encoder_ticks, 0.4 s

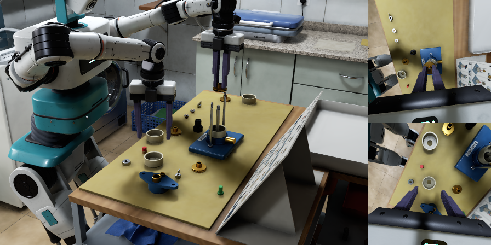R joints 126 36 -119 112 -66 75 -38, 409 -157 119, 0 0 -100, 98 21 0, 77. L joints 110 6 -92 50 -74 103 -53, 560 62 224, 0 0 -100, 99 -14 0, 17. Torso joints 320. Base. Camera 844 -1266 713, -27 87 -42, 96 30 1
3478,2463,692,3318,1301,2902,1619,77,3303,2119,998,2617,1203,3220,1445,17,320,0,0,2048

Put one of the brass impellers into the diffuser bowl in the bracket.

3477,2462,692,3318,1301,2902,1620,77,3303,2122,999,2621,1203,3218,1446,0,320,0,0,2010
